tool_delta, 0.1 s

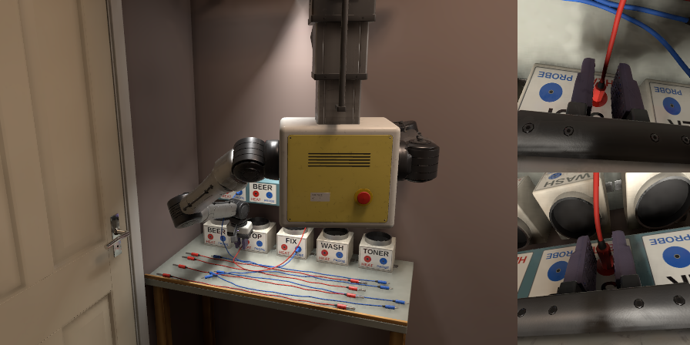R 226 575 1725, 5 99 11, -94 0 35, 21. L -80 781 1778, 7 98 20, -94 0 35, 21. Base. Camera 838, 0 26 97, 100 1 0

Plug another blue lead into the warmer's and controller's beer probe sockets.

R502500497 L502500497500500500500 B500500500
